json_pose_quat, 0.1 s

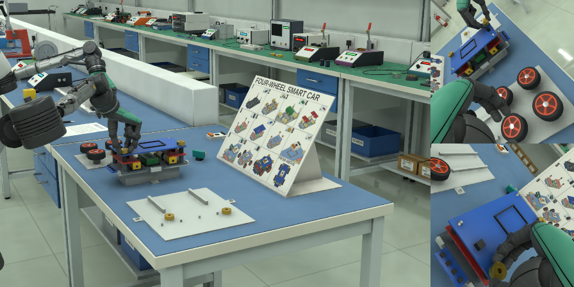R 523 -146 112, -1 0 -100, 92 39 -1, 17, tips 15 31 124, 24 62 125, 6 63 125, -10 41 57, -22 40 52. L 568 233 136, -1 0 -100, 0 100 0, 31, tips 15 -23 124, 24 -70 125, 6 -70 125, -10 -40 66, -22 -39 60. Base. Camera 16 -1727 583, 43 86 -27, 89 -45 -1
{"right": {"position": [0.523, -0.146, 0.112], "rotation": [0.002, -0.553, -0.833, 0.002], "gripper": 0.017, "thumb": [0.015, 0.031, 0.124], "index": [0.024, 0.062, 0.125], "middle": [0.006, 0.063, 0.125], "ring": [-0.010, 0.041, 0.057], "little": [-0.022, 0.040, 0.052]}, "left": {"position": [0.568, 0.233, 0.136], "rotation": [0.003, -0.002, -1.000, 0.000], "gripper": 0.031, "thumb": [0.015, -0.023, 0.124], "index": [0.024, -0.070, 0.125], "middle": [0.006, -0.070, 0.125], "ring": [-0.010, -0.040, 0.066], "little": [-0.022, -0.039, 0.060]}, "base": [0.000, 0.000, 0.000]}

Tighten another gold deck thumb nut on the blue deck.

{"right": {"position": [0.524, -0.145, 0.112], "rotation": [0.000, -0.751, -0.660, 0.001], "gripper": 0.002, "thumb": [0.017, 0.046, 0.120], "index": [0.023, 0.056, 0.123], "middle": [0.005, 0.055, 0.122], "ring": [-0.010, 0.042, 0.056], "little": [-0.021, 0.040, 0.051]}, "left": {"position": [0.568, 0.233, 0.137], "rotation": [0.002, -0.002, -1.000, 0.000], "middle": [0.007, -0.070, 0.125], "ring": [-0.010, -0.041, 0.065], "little": [-0.021, -0.039, 0.060]}}
